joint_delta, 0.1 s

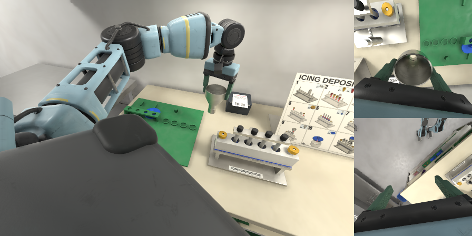R joints 4 131 41 106 -44 98 -141, 349 -314 1304, 0 0 -100, 0 100 0, 110. L joints 121 44 -100 78 100 -93 44, 559 325 1095, 0 1 -100, -21 98 1, 83. Torso joints 481. Base. Head 48 43. Camera 116 62 1408, 49 55 -68, 75 -67 0

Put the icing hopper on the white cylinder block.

R499499500500500499500500 L504435503479516499542488 B500500500 E500500
